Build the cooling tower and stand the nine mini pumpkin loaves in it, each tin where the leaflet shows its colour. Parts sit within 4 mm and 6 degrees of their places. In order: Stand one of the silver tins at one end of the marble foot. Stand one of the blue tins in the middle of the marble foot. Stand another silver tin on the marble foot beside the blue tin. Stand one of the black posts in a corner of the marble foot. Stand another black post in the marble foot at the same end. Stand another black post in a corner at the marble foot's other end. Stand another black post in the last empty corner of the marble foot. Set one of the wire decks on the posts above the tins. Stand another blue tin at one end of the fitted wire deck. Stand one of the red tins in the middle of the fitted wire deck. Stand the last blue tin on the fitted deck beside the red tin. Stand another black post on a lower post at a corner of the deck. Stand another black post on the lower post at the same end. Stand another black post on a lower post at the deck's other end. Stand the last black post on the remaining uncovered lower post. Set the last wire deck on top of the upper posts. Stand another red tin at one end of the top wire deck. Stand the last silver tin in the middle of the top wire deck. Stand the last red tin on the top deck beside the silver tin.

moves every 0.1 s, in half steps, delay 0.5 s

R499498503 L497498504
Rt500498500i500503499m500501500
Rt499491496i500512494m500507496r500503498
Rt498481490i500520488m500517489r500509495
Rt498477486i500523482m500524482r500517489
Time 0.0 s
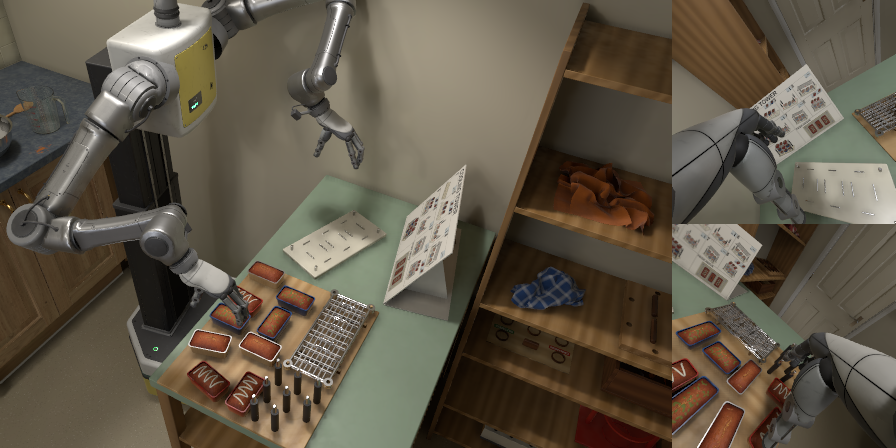C541 R447755463500600500596500473104t509490633i525612635m507613635r489613631e340725492 L515728583500600500404500527104t509510633i525388635m506387635r489387631e510627658

Rt498480486m500522482r500524482
Ri500511488r500517486
hold
Ri500503496r500506494
Rt500499499i500500501m500499501r500502498
R497498504500496500500t500501500i500495505m500496504r500495505 L498496505502500499500
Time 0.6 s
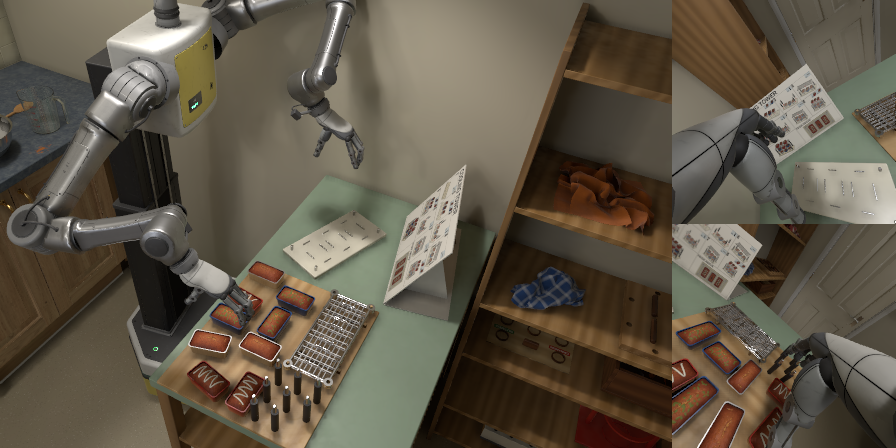C541 R447755463500600500596500473104t507472624i525631624m507629624r489623626e340725492 L514728583500600500404500527104t509510633i525388635m506387635r489387631e510627658

R496500505500490500500t501505503i500492508m500492507r500490509 L498490513504500495500
R492504507500480500500t501508507i500490509m500490509r500488510 L494480526511500491500
R487508509500466500500t501511509i500489509m500489509r500489509 L493468541517498486500
R485510510499456498500t501512508i500489509m500489509r500489508 L491460550523498483500
R483512511499450498500t501511506i500489508m500489508r500489508 L491456558528500480500
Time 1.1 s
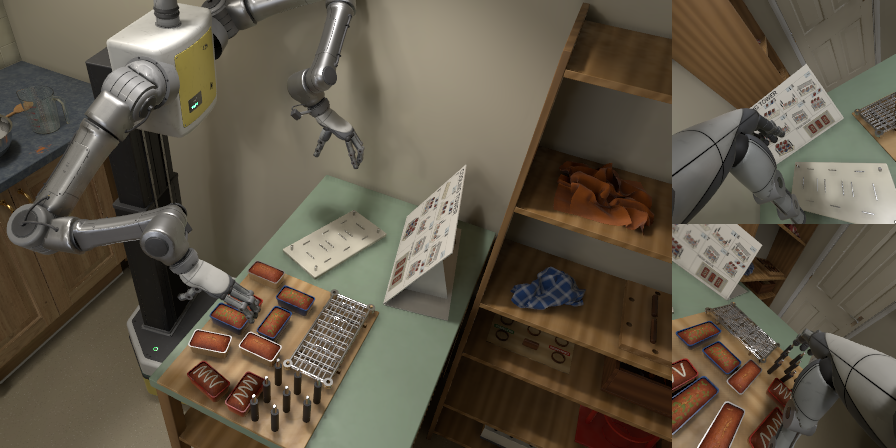C541 R447755463500600500596500473104t506461615i525642612m507642613r488642609e340725492 L514728583500600500404500527104t509510633i525388635m506387635r489387631e510627658

R484512513500448500500t501508504i500489507m500489507r500489507 L490454560530498479500
R484512513500446500500t501505502i500489506m500489506r500489505e510470476 L491452562530498479500
R486514512502446499500t500503500i500489504m500489504r500489502 L491452562530498479500
R486514512503448501500t500504501i500489502m500489502r500489501 L492454564531498478500
R483514511501448502500t501507504i500489501m500490501r500490500 L491454562531498478500
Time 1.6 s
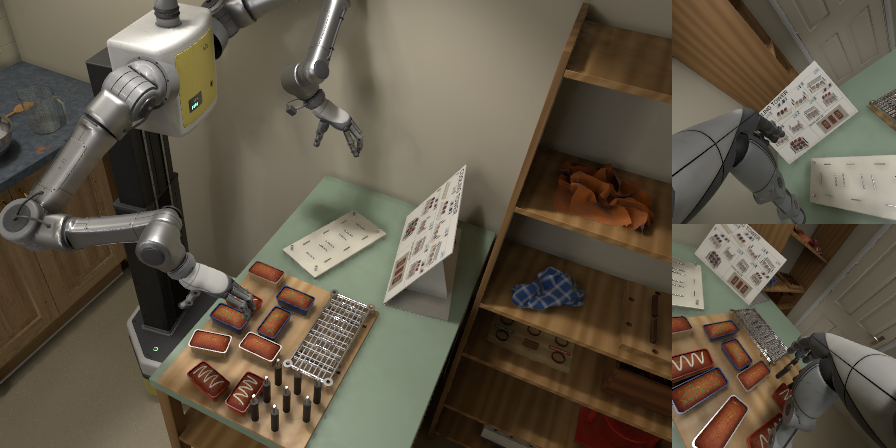C541 R445758465500600500600500498104t507473624i525627626m507628626r489625624e337719489 L514722591509599512404506526104t509510633i525388635m506387635r489387631e506620657

R484512513500446500500t501509504i500491500m500490500r500490500 L491454562531498478500
R484512513500446500500t501510503i500491500m500490500r500490500 L491456562530498479500
R484514513500446500500t502511501i500490500m500490500r500495500 L492456564530498479500e464468476
R484516513500446500500i500494500m500495500r500495500 L493454566531498478500
R484520513500448500500t501508500i500496500m500495500 L490454565531498478500
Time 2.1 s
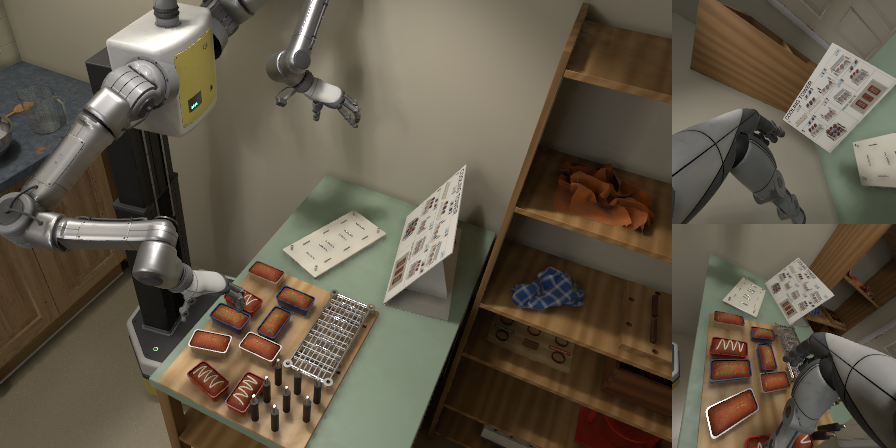C541 R441762467500600500589500546104t508483629i525609635m507610635r489607631e338711483 L513710608528588537406518529104t509510633i525388635m506387635r489387631e498608654

R486538512498450501500t501508500i500498500 L491456562530498479500e460472465
R485562510499452503500 L492458564530498479500e449468453
R489574509501464502500t501506500 L493460558528498480500e458478457
R492574507500478500500t500505500i500498500m500499500 L493466550524498482500e466486464
R496558505498490501500t500509500i500495500m500497500 L495476537517498486500e469490465
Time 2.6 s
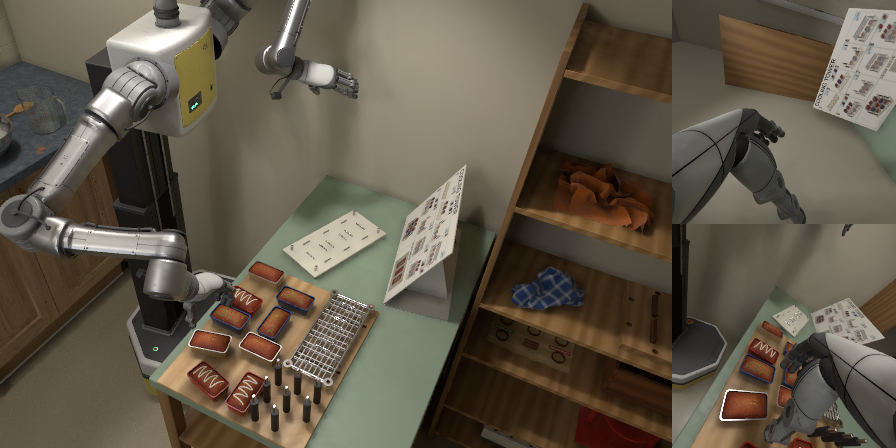C541 R437766470501600500555499584080t510499633i525594635m507595635r489595631e345709478 L512697625543568559410528534104t509510633i525388635m506387635r489387631e489598649

R497538504t500502500i500501500m500500501 L496484525511498491500e471492468
R497522504i500502500m500501500 L497490515e481494478
R499510503499500498500
R499504503
hold
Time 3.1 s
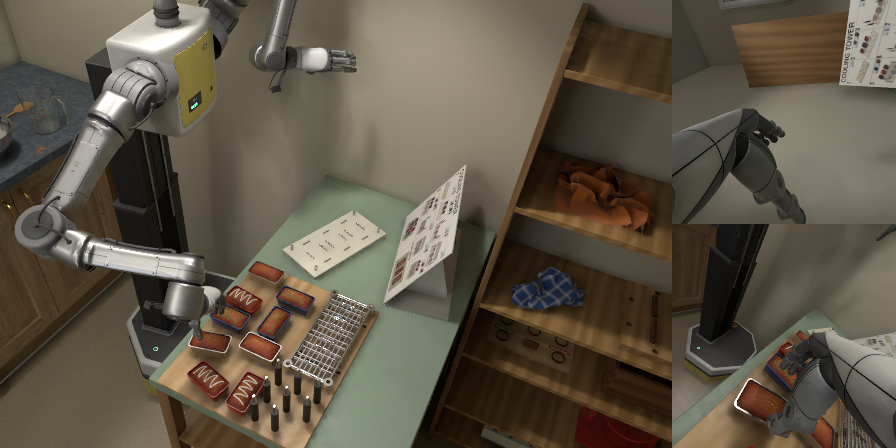C541 R434783472500600501521499598067t512508633i525591635m507592635r489593631e354715477 L510685641553542574415535541104t509510633i525388635m506387635r489387631e478591641

hold
R499496503
hold
hold
hold
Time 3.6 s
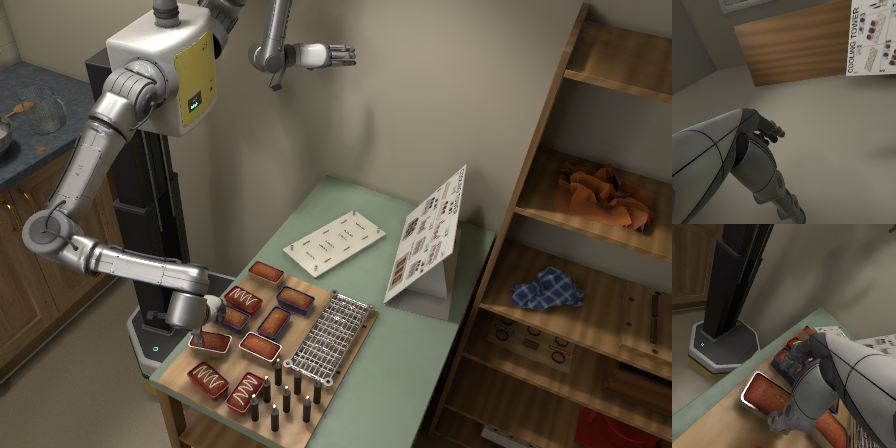C541 R434790472500600500519500598065t512511634i525591635m507592635r489593631e356718479 L510683644554537576416536542104t509510633i525388635m506387635r489387631e474590636

R498496505 L495498507
R497496506
R497496504
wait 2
R498508501
R500522500
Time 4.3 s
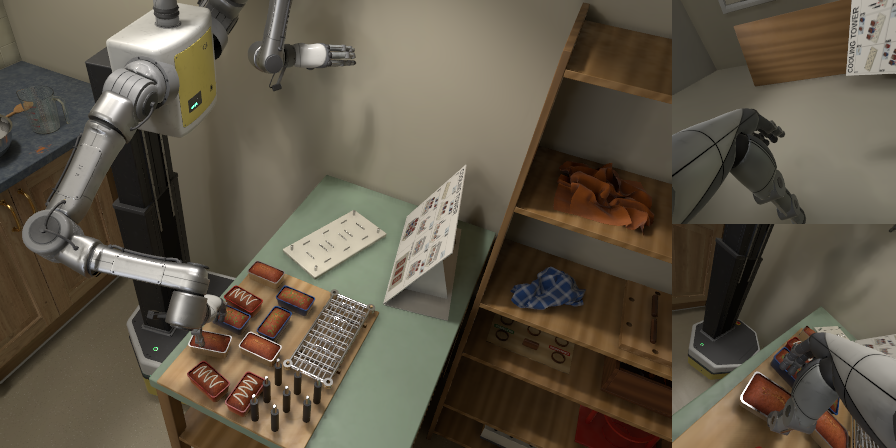C541 R434789473500600500519500598065t512511633i525591635m507592635r489593631e355718479 L510683645554537576416535542104t509510633i525388635m506387635r489387631e474590637

R500538500
R500546500498498501500
R498538501
R498522501
R498508501
hold
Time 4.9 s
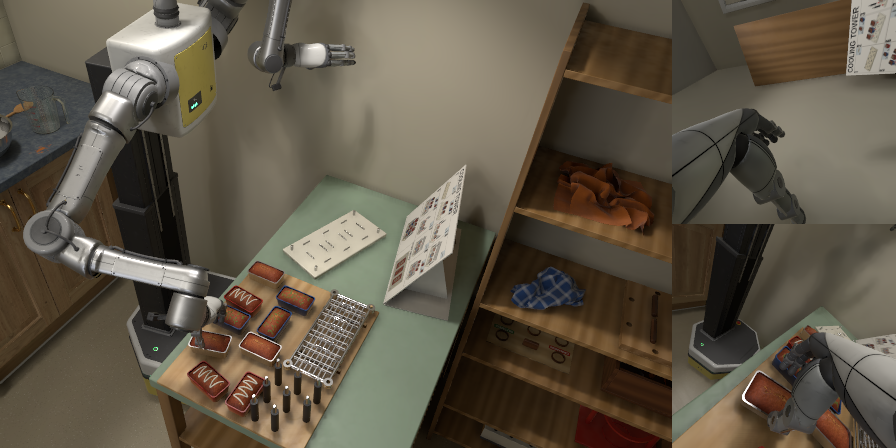C541 R434792473500600500519500598065t512511633i525591635m507592635r489593631e356719479 L510683645554537576416536542104t509510633i525388635m506387635r489387631e474590637

hold
Rt500502500i500498500m500498500r500498500
R499498503t501506500i500494500m500495500r500495500
Rt501509500i500491500m500492500r500492500
Rt501505500i500495500m500490500r500490500
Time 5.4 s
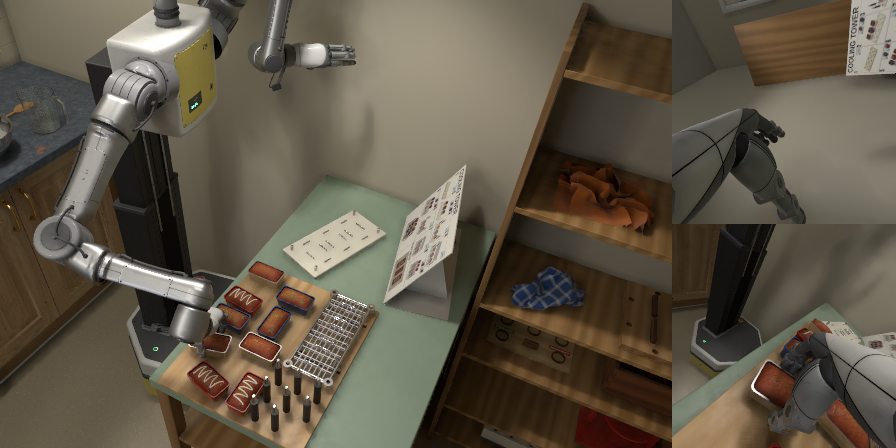C541 R435800472500600500518500598065t512511633i525591635m507592635r489593631e359723481 L510683645554537576416536542104t509510633i525388635m506387635r489387631e474590637

Rt501504500i500495500m500495500r500495500
Rt500502500i500499500m500501500r500501500
Rt500509500i500497500m500501500r499500500
Rt501514498i500495499m500498499r500499500
Rt501515498i499493499m500496499
Rt501515498i499491499m500494499r500497500
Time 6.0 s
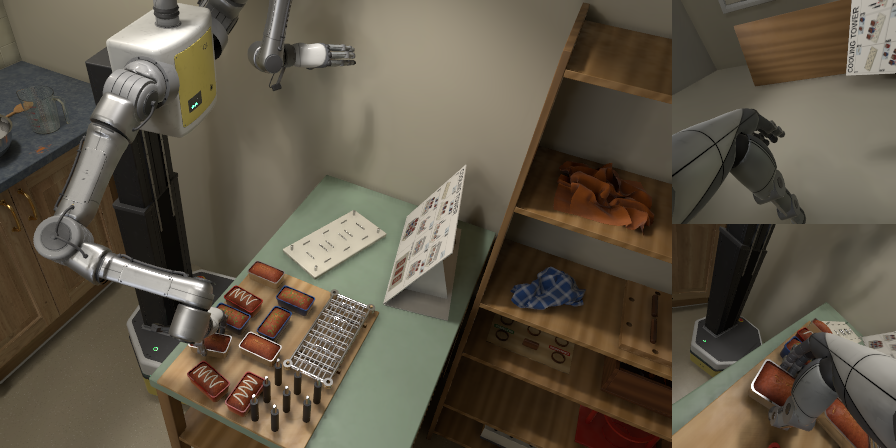C541 R435801472500600500518500598052t513516634i525585635m507584635r489585631e359723481 L510683645554537576416536542104t509510633i525388635m506387635r489387631e474590637

Rt501514498
Rt501514498
Rt501514498
R499496503t501515498
R499486503t501515498
R499470503t501515498
R497446504t501515498
R502428508500502500500t500515498
R514432526500506500500t500515498r501497499
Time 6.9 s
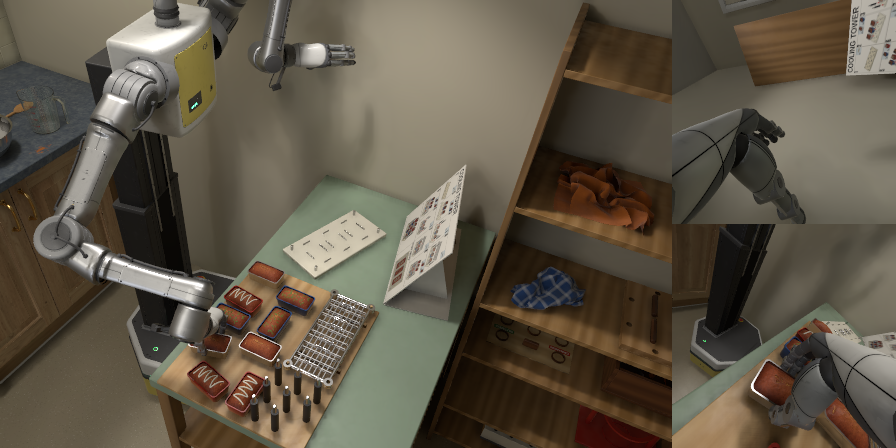C541 R435801472500600500518500598050t513518634i525584635m507584635r488584632e359723481 L510683645554537576416536542104t509510633i525388635m506387635r489387631e474590637

R530450545500508500500t500515498
R545472564502512499500t500515498m500496499
R554488578502514499500t500515498r500498500
R559496586500516500500t500515498
R560496588500516500500t500515498
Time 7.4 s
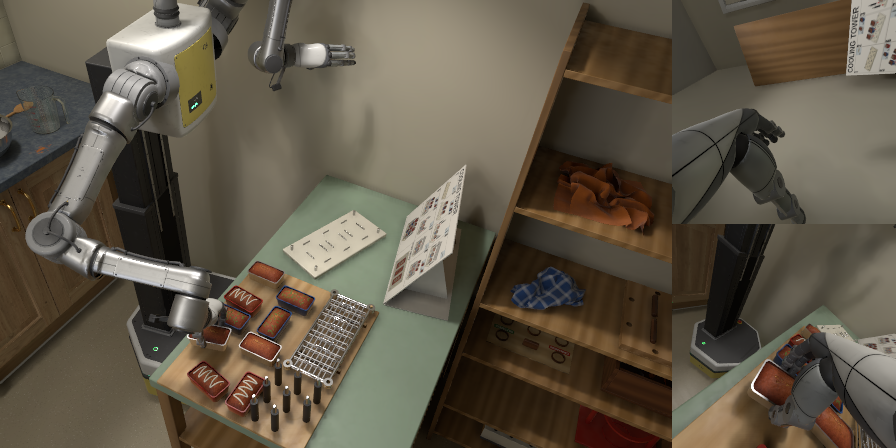C541 R435788473500600499520501598050t513518634i525583635m507584635r488584632e356717478 L510683644554537576416536542104t509510633i525388635m506387635r489387631e474590637

R559496591502516499500t500515498e535548522
R560496592501516497500t500515498
R561496590501518497500t500515498
R561496590501518497500t500515498
R561496590500516500500t500515498
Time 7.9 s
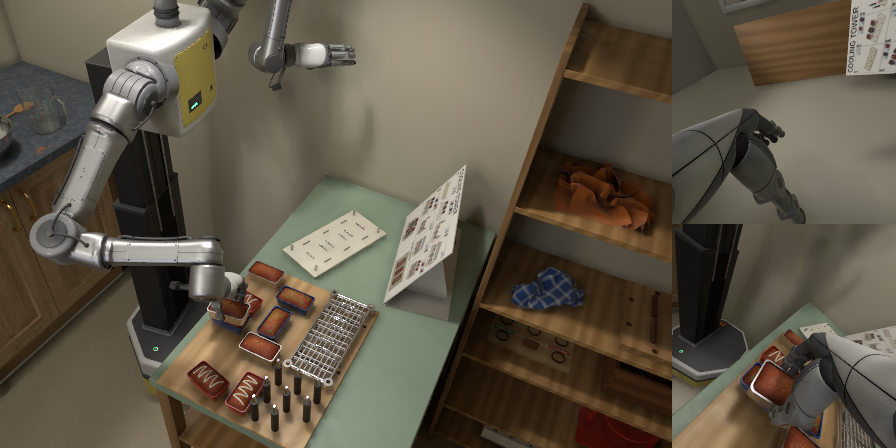C541 R447784490499600499530501595050t513517634i525583635m507584635r489584631e359722480 L510683645554537576416535542104t509510633i525388635m506387635r489387631e474590637

R561496590500516500500t500515498i500492499e556552540
R561496590501516497500t500515498e558554548
R562496592501516497500t500515498e560552551
R559496591499518498500t500515498
R559496591499518498500t500515498
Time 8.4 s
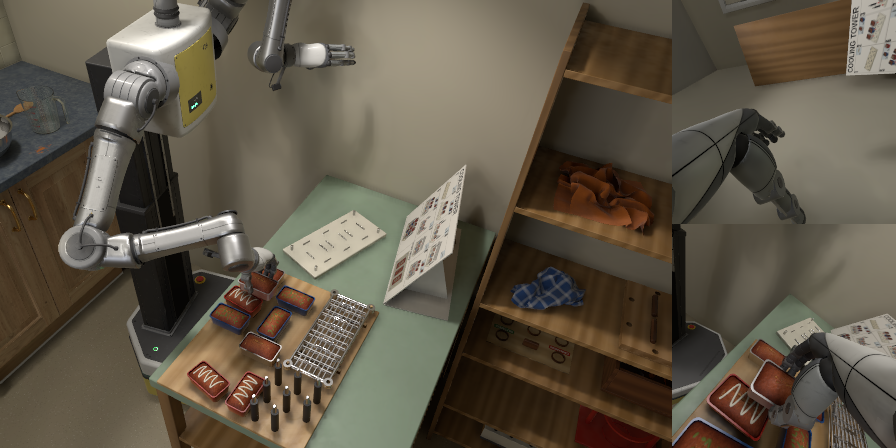C541 R464783514499600500545500589050t513517634i525583635m507584635r489584631e370734486 L510683645554537576416536542104t509510633i525388635m506387635r489387631e474590637

R561496590499516498500t500515498
R560496588499516498500t500515498
R557498587501516497500t500515498e564534570
R555500584501514497500t500515498e558530573
R545516569500512500500t500515498
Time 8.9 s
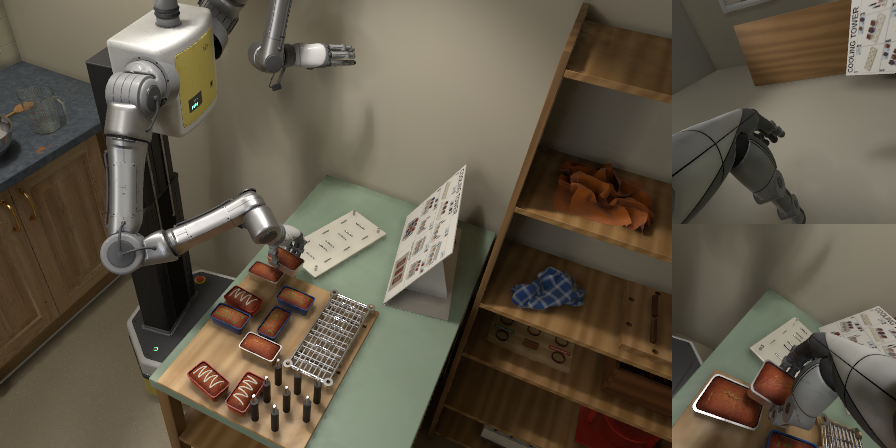C541 R481783537499600500558501581050t513517634i525583635m507584635r489584631e386748498 L510683645554537576416536542104t509510633i525388635m506387635r489387631e473590637

R533530552499510498500t500515498
R517534532499506498500t500515498
R505530513t500515498
R498520501t500515498
R497512499t501515498
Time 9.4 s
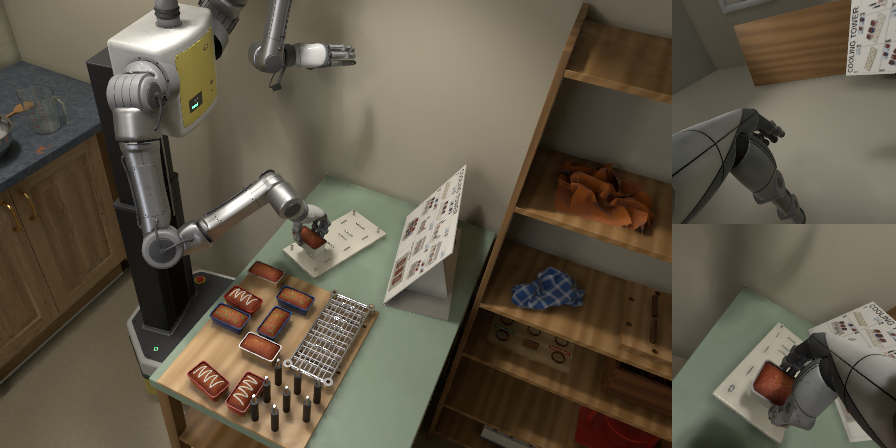C541 R500783562499600500571500571050t513517634i525583635m507584635r489584631e405758519 L510683645554537576416536542104t509510633i525388635m506387635r489387631e473590636

Rt501515498
Rt501515498
Rt501515498
Rt501515498
Rt501515498
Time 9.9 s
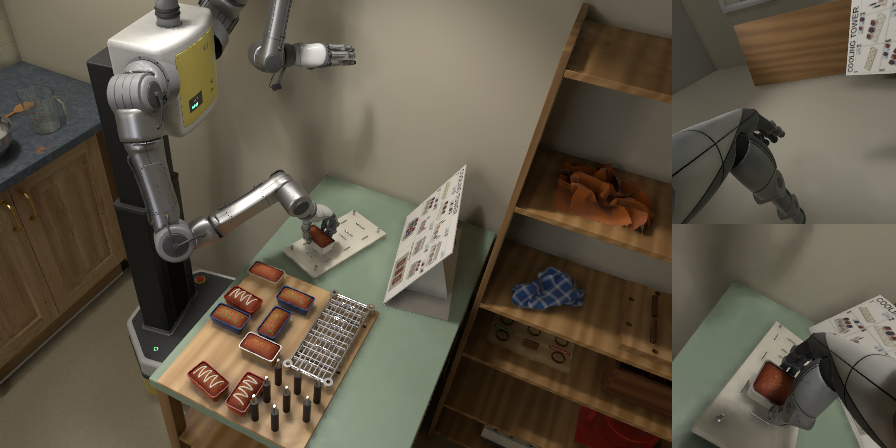C541 R503791568499600500573500568050t513517634i525583635m507584635r489584631e406759523 L510683645554537576416536542104t509510633i525388635m506387635r489387631e473590636

Rt501515498
Rt501515498
R498498501t501515498i499492499
Rt501515498
Rt501515498
Rt501515498
Rt501515498
R496502502t501515498
R496510500t501515498
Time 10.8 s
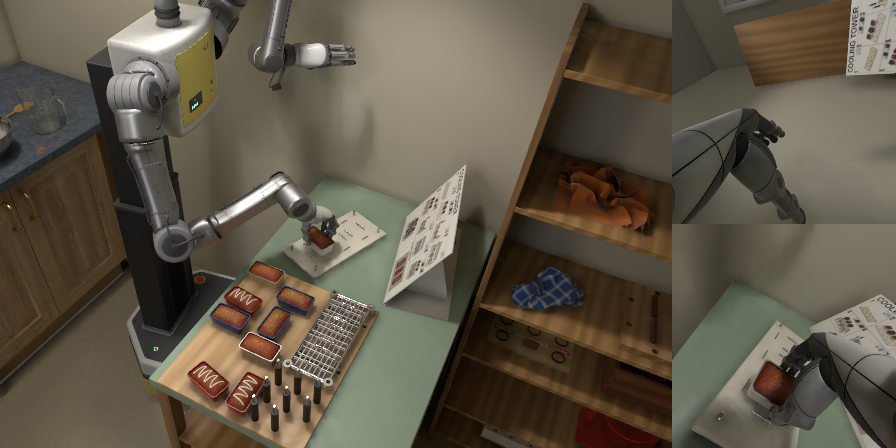C541 R503792568500600500573500568050t513518634i525583635m507584635r489584631e406759523 L510683645554537576416536542104t509510633i525388635m506387635r489387631e473590636

R496520500t501515498
R498528501499502498500t501515498
R499526503t501515498
R496518502t501515498
R498508501t500508499i500496500m500498500r500499500
R498502501t500501500i500499500m500499500r500499500
Rt500499500i500501500m500501500r500501500
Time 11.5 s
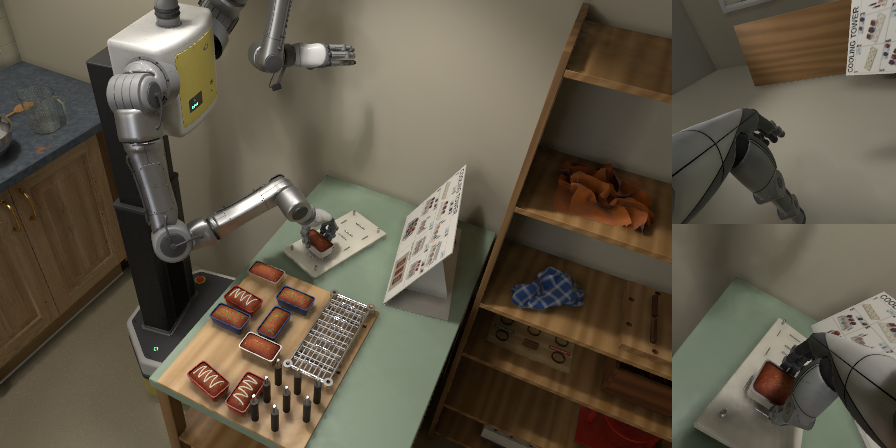C541 R503795567500600500573500568050t513518634i525583635m507584635r489584631e405760524 L510683645554537576416536542104t509510633i525388635m506387635r489387631e473590636

hold
Rt500499500i500501500m500501500r500502500
Ri500501500m500502500
Rt499495500i500505500m500505500r500505500
Ri500505500m500505500r500505500
Ri500504500
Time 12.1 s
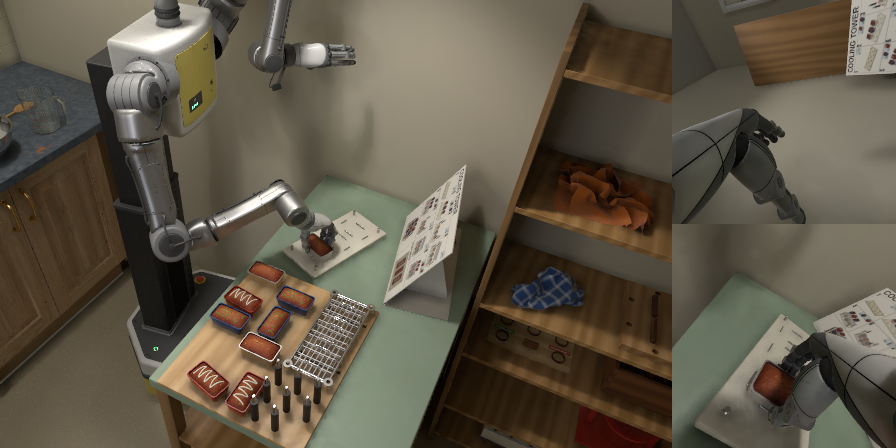C541 R503799568500600500574500567053t513516634i525585636m507585636r489585632e403760525 L510683645554537576416536542104t509510633i525388635m506387635r489387631e473590636

Rt500499500
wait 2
R499484503
R499468503
R498448501
R497438495500502500500t500499500i500501500m500501500r500501500
R490448474500512500500
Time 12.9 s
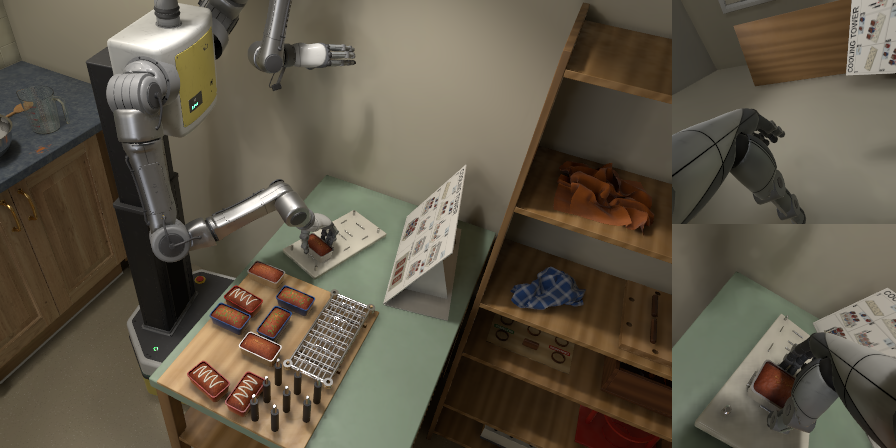C541 R503799567500600500574500567064t512511634i525590636m507590636r489591632e403760525 L510683645554537576416536542104t509510633i525388635m506387635r489387631e473590636

R482470451501524502500e472502495
R473490426501534502500e449508498
R466500409500542500500
R463506399500546500500
R464506397498548501500
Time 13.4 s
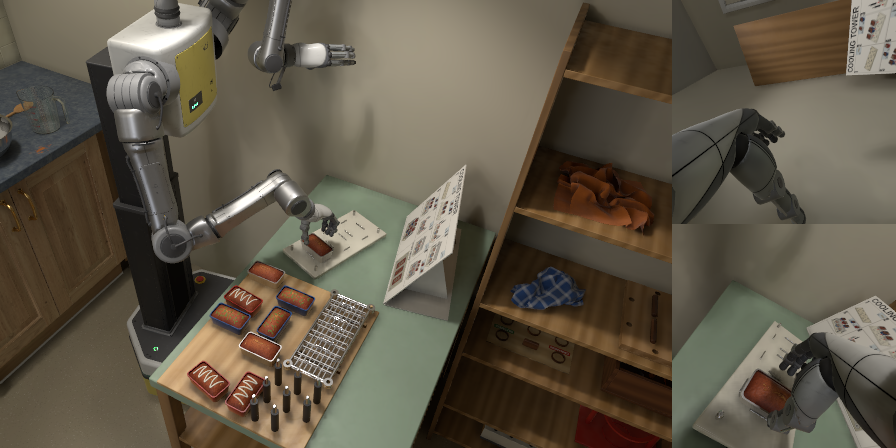C541 R503788566501600500575500566065t512510634i525591636m507591636r489592632e405759522 L510683645554537576416536542104t509510633i525388635m506387635r489387631e473590636

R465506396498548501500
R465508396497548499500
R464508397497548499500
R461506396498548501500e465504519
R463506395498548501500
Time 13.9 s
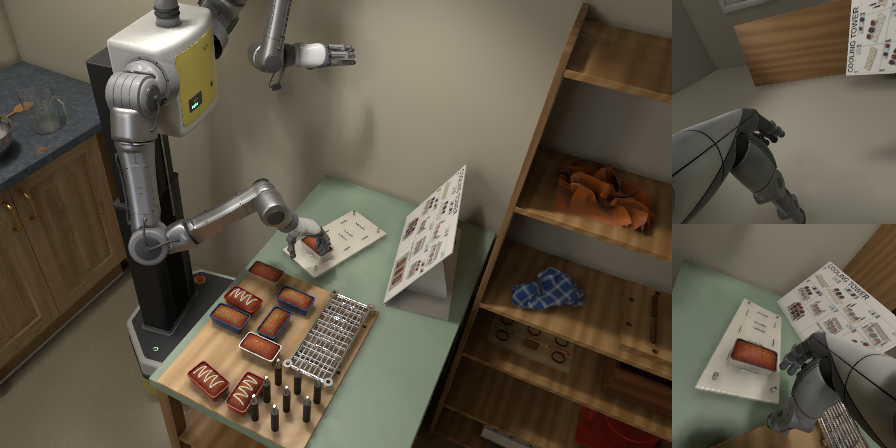C541 R495786543500600501594500535065t512510634i525591636m507591636r489592631e391761521 L510683645554537576416536542104t509510633i525388635m506387635r489387631e473590636

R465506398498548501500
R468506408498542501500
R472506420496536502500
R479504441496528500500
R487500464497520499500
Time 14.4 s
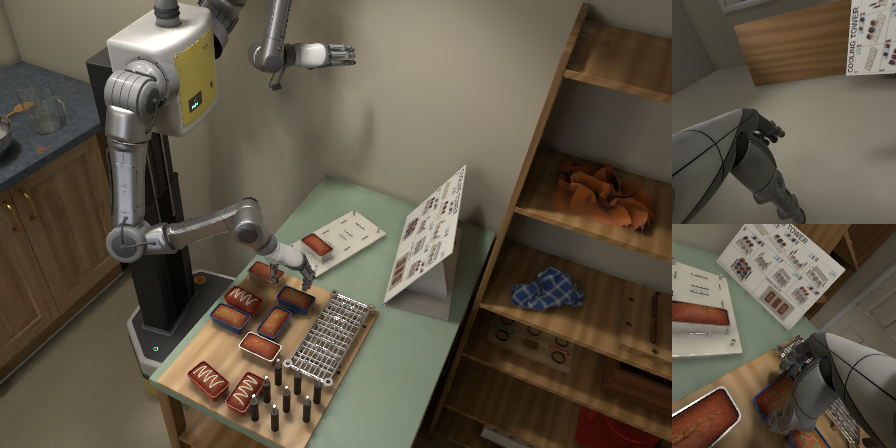C541 R485788515500600501600500491065t512510634i525591636m507591636r489592631e377761524 L510683645554537576416536542104t509510633i525388635m506387635r489387631e473590636

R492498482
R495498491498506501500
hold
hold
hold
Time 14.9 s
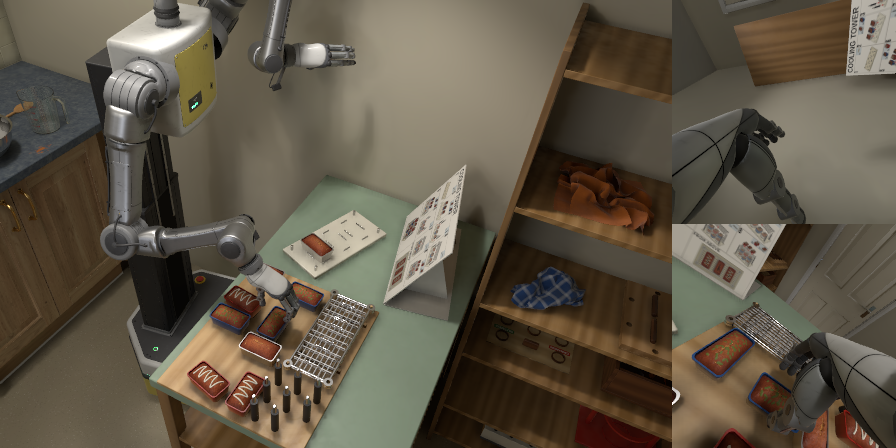C541 R478790493500600500591500458065t512510634i525591636m507591636r489592631e374762527 L510683644554537576416535542104t509510633i525388635m506387635r489387631e474590636

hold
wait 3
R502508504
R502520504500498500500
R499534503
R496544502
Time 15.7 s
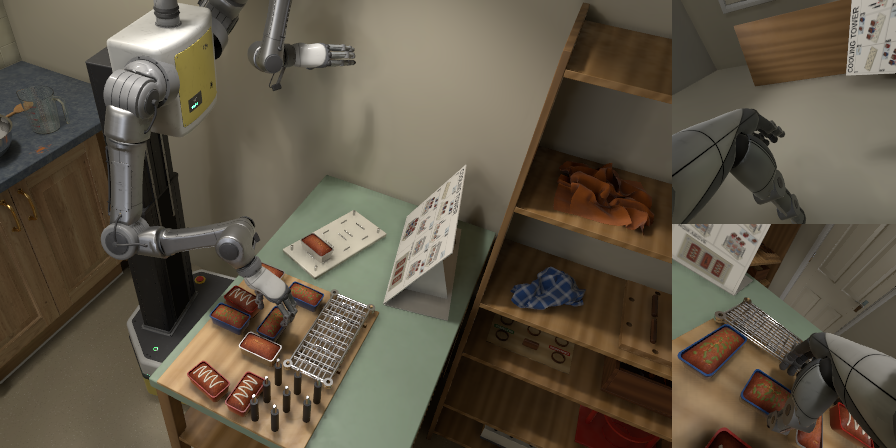C541 R477790491500600500589500455065t512510634i525591636m507591636r489592631e374762527 L510683645554537576416536542104t509510633i525388635m506387635r489387631e474590636

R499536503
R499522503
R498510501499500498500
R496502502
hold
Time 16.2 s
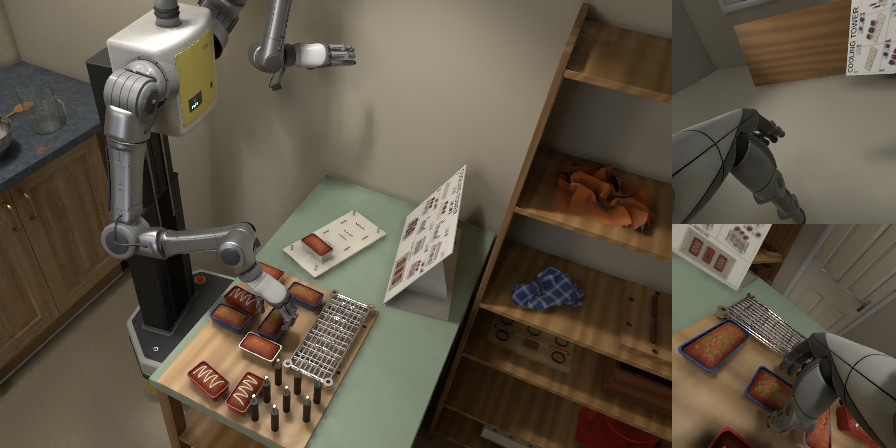C541 R478796491500600500590500456065t512510634i525591636m507591636r489592631e373762528 L510683645554537576416535542104t509510633i525388635m506387635r489387631e474590636

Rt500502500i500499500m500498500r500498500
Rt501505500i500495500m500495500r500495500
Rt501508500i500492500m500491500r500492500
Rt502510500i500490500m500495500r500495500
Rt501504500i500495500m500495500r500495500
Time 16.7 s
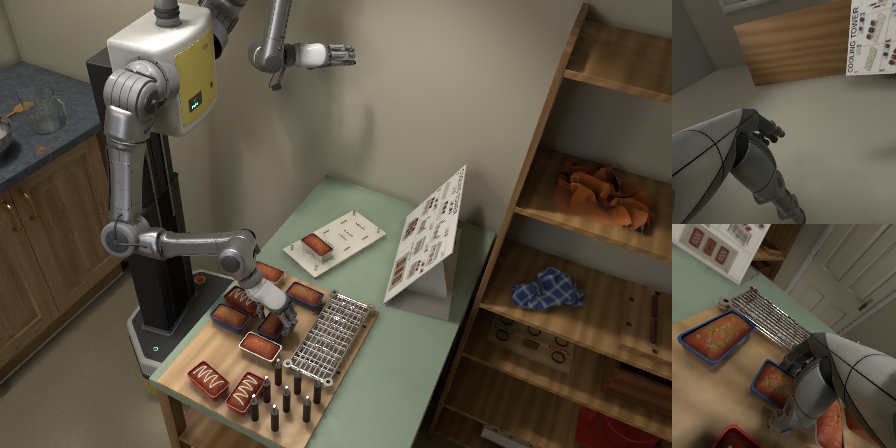C541 R478800491500600500590500456065t512510634i525591636m507591636r489592631e373763530 L510683645554537576416536542104t509510633i525388635m506387635r489387631e474590636

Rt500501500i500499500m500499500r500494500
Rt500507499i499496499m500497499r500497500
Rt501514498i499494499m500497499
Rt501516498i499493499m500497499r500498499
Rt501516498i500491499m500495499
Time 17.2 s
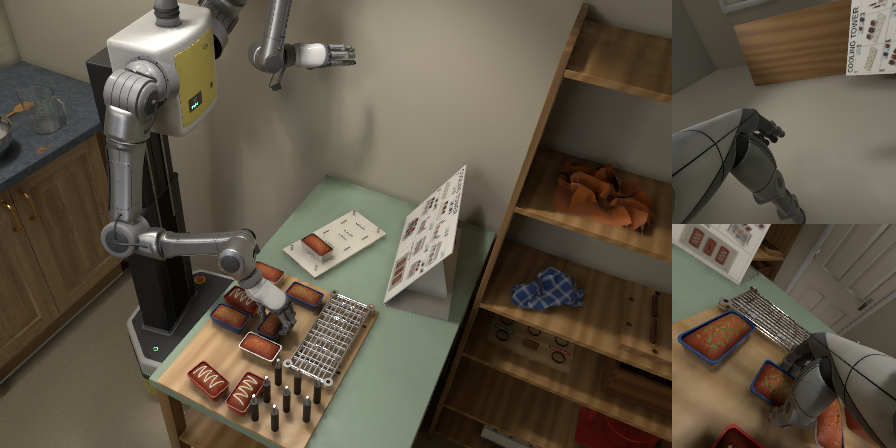C541 R478800491500600500590500456052t513516634i525584636m507584636r489585632e373763530 L510683645554537576416536542104t509510633i525388635m506387635r489387631e474590636

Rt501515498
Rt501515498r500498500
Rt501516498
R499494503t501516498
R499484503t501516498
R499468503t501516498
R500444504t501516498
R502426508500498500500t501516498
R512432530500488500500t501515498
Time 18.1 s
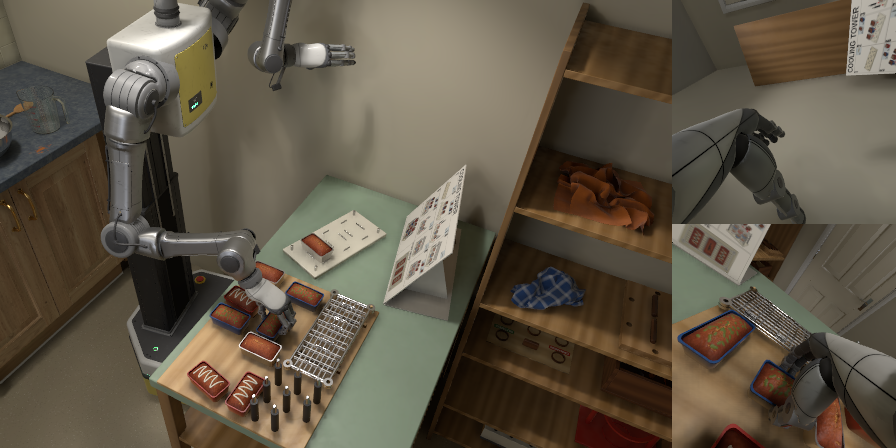C541 R478801491500600500590500456050t513517634i525582636m507583635r489583631e373763530 L510683645554537576416536542104t509510633i525388635m506387635r489387631e474590636

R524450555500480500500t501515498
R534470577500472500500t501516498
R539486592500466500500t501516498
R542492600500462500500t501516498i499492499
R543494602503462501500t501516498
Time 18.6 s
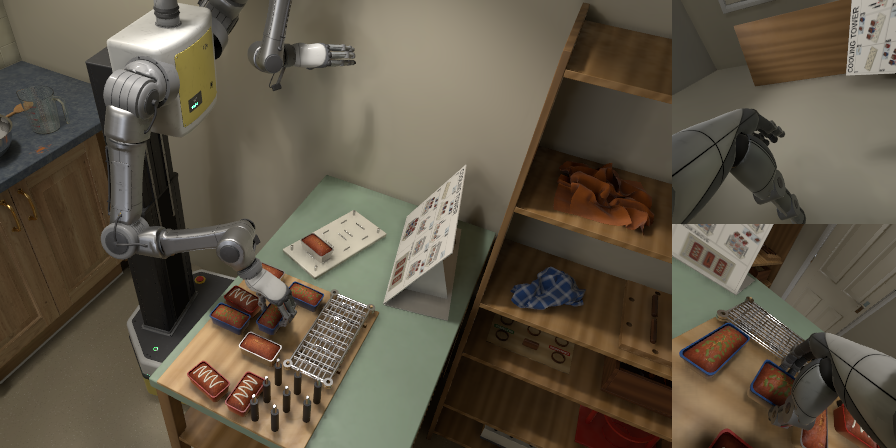C541 R478788493501600500591499457050t513517634i525582636m507583635r489583632e375762526 L510683645554537576416536542104t509510633i525388635m506387635r489387631e474590636

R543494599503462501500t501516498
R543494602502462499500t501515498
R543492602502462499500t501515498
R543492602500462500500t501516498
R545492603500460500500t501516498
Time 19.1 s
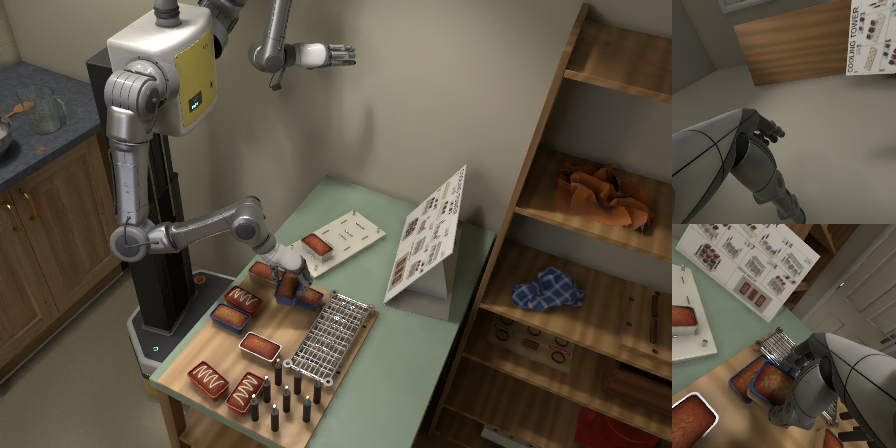C541 R488783515500600499599500486050t513517634i525582636m507583635r489583632e383762525 L510683645554537576416535542104t509510633i525388635m506387635r489387631e474590636

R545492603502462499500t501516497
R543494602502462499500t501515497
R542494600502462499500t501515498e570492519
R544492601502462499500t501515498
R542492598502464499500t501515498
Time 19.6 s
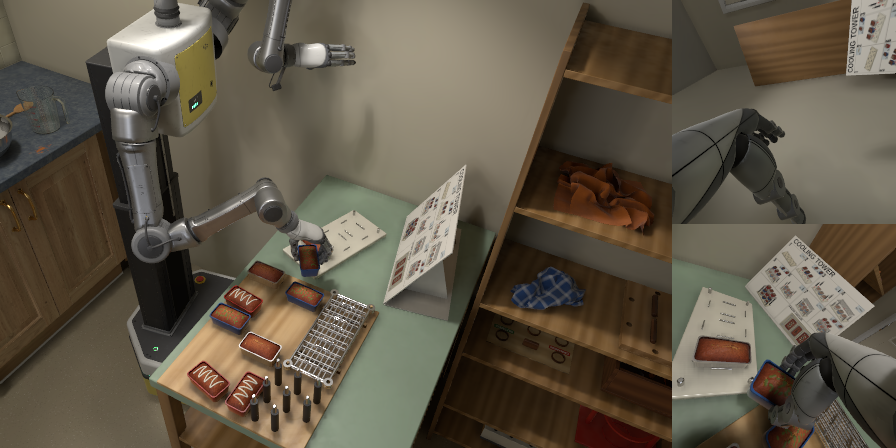C541 R499782539500600500598500518050t513517634i525583636m507583635r489583632e394762525 L510683644554537576416536542104t509510633i525388635m506387635r489387631e473590636

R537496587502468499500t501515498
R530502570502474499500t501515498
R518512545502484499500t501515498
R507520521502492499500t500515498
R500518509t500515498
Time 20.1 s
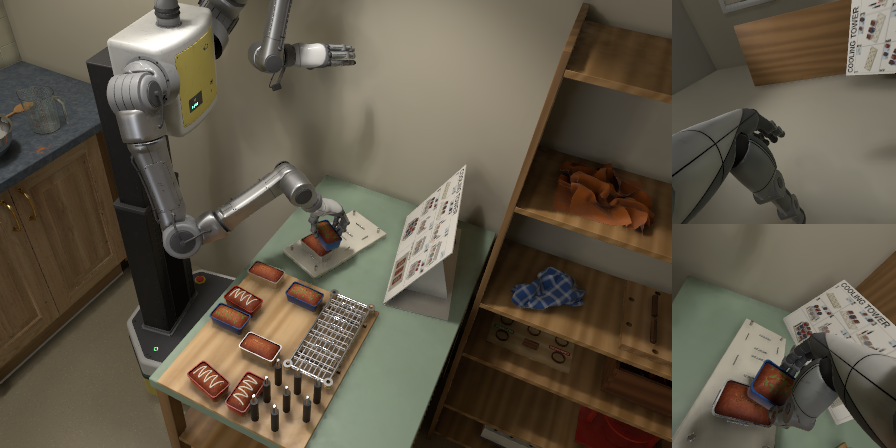C541 R511781566500600500586500551050t513517634i525583636m507583635r489584632e413759529 L510683645554537576416536542104t509510633i525388635m506387635r489387631e473590636

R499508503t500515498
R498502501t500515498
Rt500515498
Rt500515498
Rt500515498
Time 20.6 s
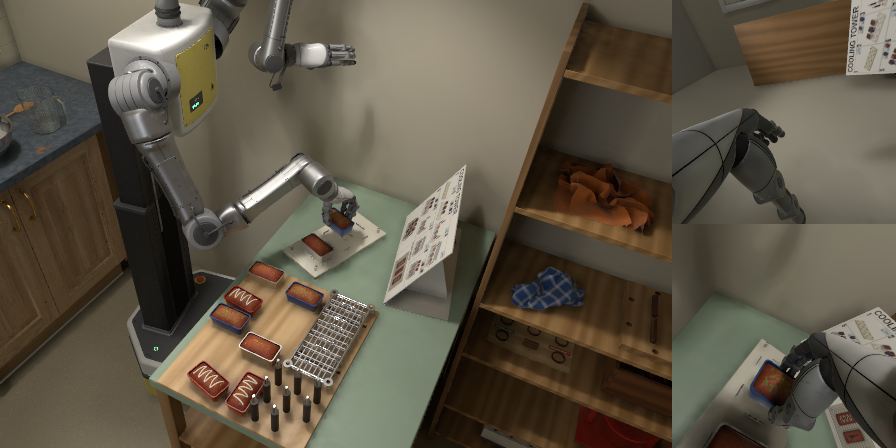C541 R519783582500600500574500568050t513517634i525583636m507583635r489584632e424757532 L510683645554537576416535542104t509510633i525388635m506387635r489387631e473590636

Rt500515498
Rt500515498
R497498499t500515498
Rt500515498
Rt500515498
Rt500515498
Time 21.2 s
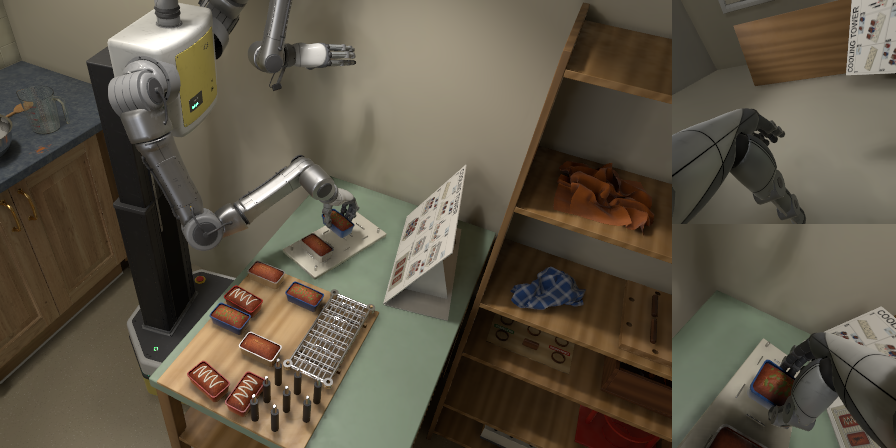C541 R519785582500600501574500568050t513517634i525583636m507583635r489584632e423757533 L510683645554537576416536542104t509510633i525388635m506387635r489387631e473590636

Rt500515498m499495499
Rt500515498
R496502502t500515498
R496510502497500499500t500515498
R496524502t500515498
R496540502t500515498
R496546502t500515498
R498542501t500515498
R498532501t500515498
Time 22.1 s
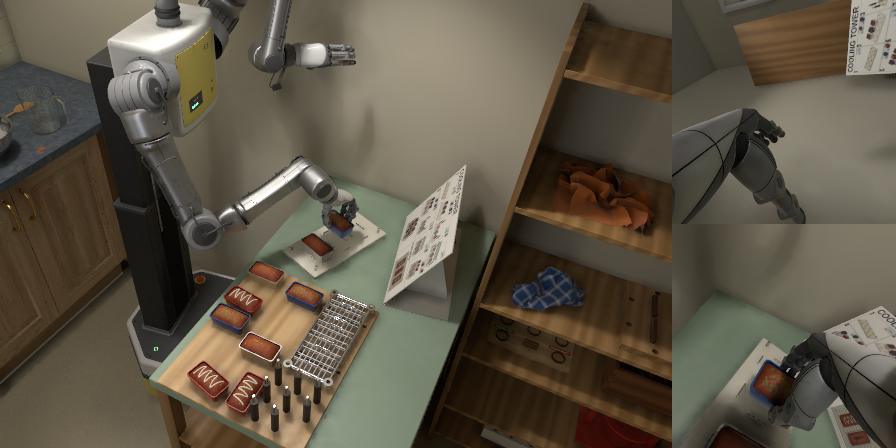C541 R518786582500600500574500568050t513517634i525583636m506583635r489583632e423757533 L510683645554537576416536542104t509510633i525388635m506387635r489387631e473590636

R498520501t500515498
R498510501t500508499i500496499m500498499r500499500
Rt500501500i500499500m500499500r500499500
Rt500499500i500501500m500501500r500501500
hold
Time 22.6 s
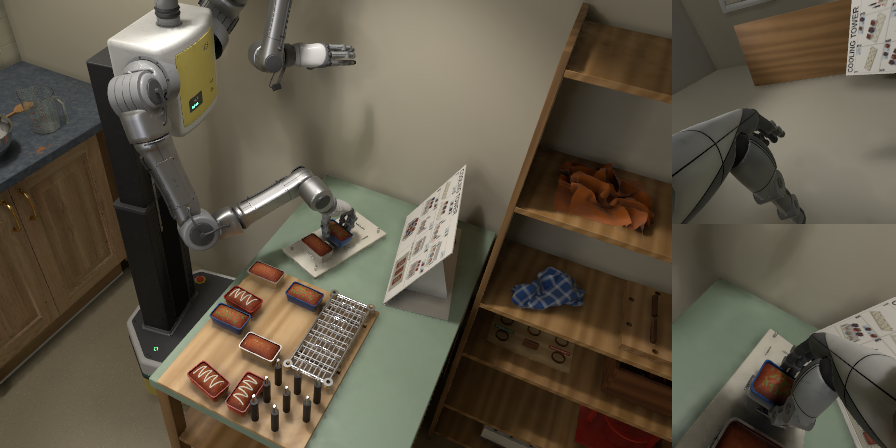C541 R518797582500600500573500568050t513517634i525583636m506583635r489583632e420758534 L510683645554537576416536542104t509510633i525388635m506387635r489387631e473590636

Rt500499500i500501500m500501500r500502500
Ri500502500m500502500r500502500
Rt499496500i500505500m500505500r500505500
Rt499495500i500506500m500506500r500506500
Rt500497500
hold
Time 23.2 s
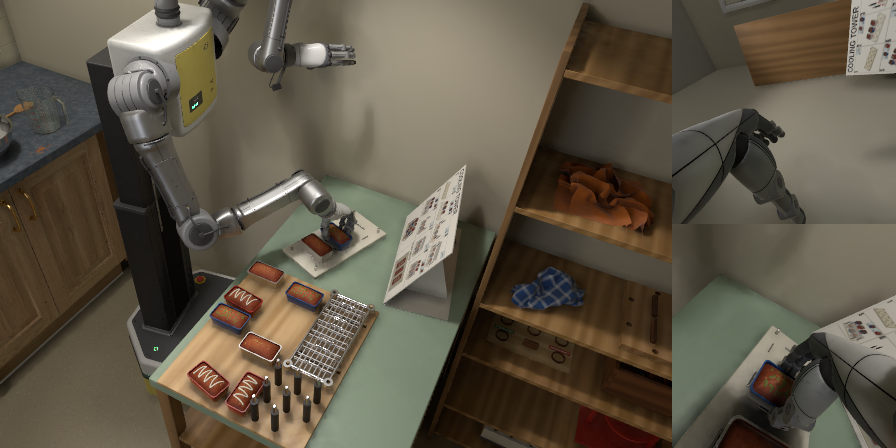C541 R518799582500600500574500568054t513515634i525584636m506584635r489585632e420759534 L510683645554537576416536542104t509510633i525388635m506387635r489387631e473590636

Rt500501500
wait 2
R498488501
R498474501
R498454501
R495440498500498500500t500499500i500501500m500501500r500501500e513494495
R483446489500496500500
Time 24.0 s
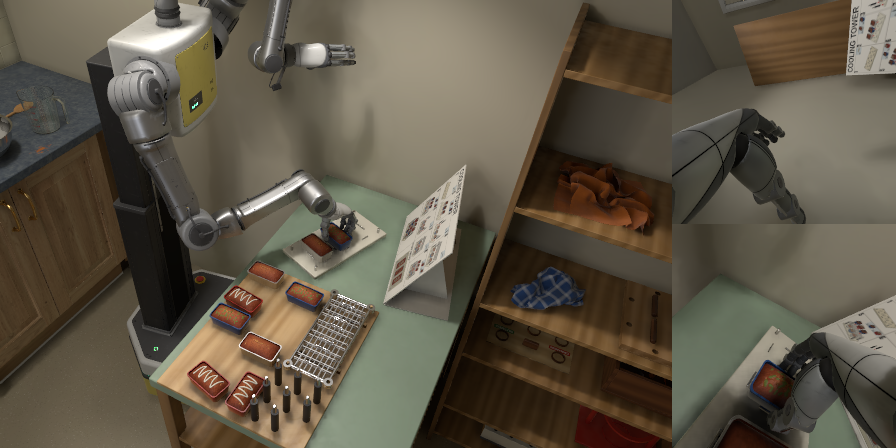C541 R518799582500600500574500568064t512511634i525590636m506591635r489591632e420759534 L510683645554537576416536542104t509510633i525388635m506387635r489387631e473590636

R469462476500494500500
R451482461500490500500
R437498448500488500500
R428506439501486502500
R421508436501484502500
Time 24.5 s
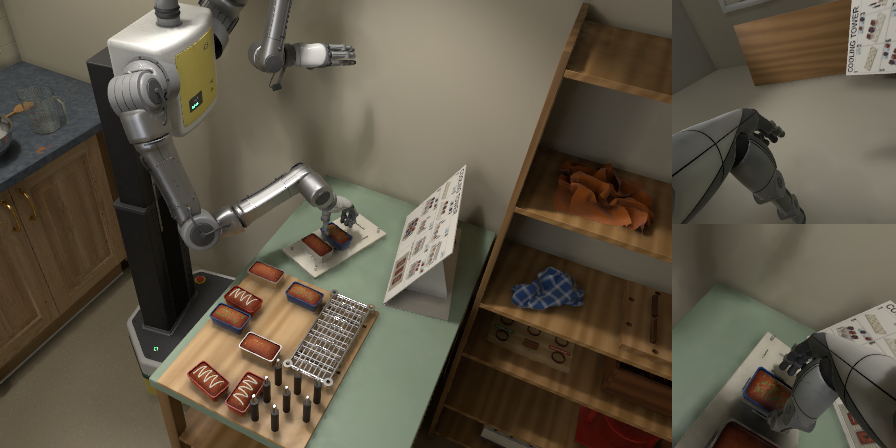C541 R518790581500600500573500568064t512511634i525591636m506591635r489591632e421758533 L510683645554537576416536542104t509510633i525388635m506387635r489387631e473590636

R420508434498484501500
R420508434499484503500e430482443
R421506436501484502500e429478446
R421506436501484502500e428472444
R421508436499484503500e430468443
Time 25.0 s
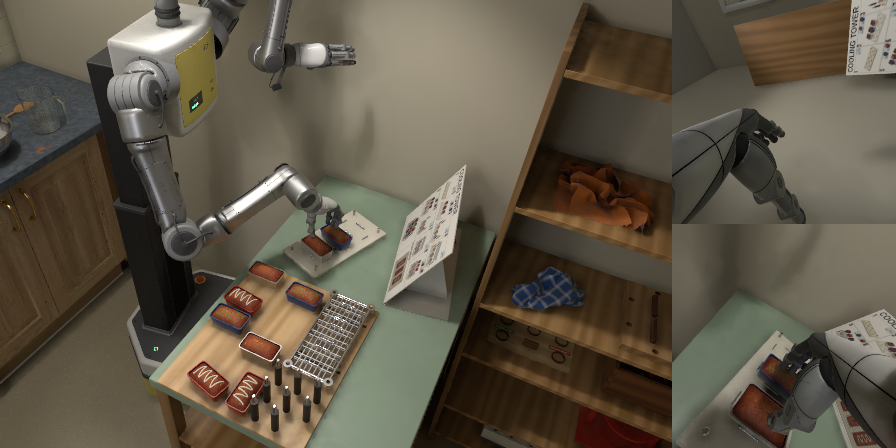C541 R504786570501600500567500575065t512510634i525591636m506591635r489592632e410757521 L510683645554537576416536542104t509510633i525388635m506387635r489387631e473590636

R424508437499484503500e433464448
R433506445500486500500
R446504456500490500500
R461502471499494503500
R476500481499496503500
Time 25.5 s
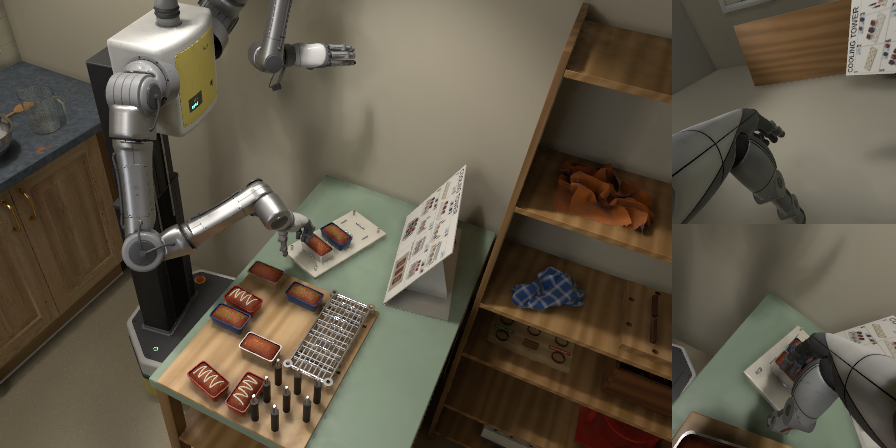C541 R481788550501600500553500585065t512510634i525591636m506591635r489592632e385750502 L510683645554537576416536542104t509510633i525388635m506387635r489387631e473590636

R486500492
R493500495500498500500
hold
hold
hold
